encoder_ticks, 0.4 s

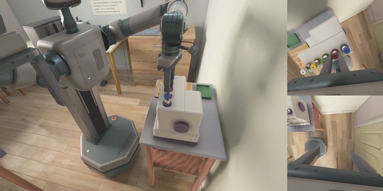R joints -3 123 30 107 -50 102 -149, 404 -447 472, 0 0 -100, 0 -100 0, 128. L joints 110 13 -93 92 -71 91 -108, 571 -24 298, 0 0 -100, -11 -99 0, 23. Torso joints 624. Base. Camera 710 -507 693, -37 66 -66, 90 43 -7
2020,3444,2388,3267,1477,3207,354,128,3297,2192,992,3090,1243,3082,823,23,624,0,0,2048

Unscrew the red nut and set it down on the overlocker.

2019,3445,2388,3266,1478,3207,354,128,3347,2189,923,3092,1290,3027,1420,19,624,0,0,2048
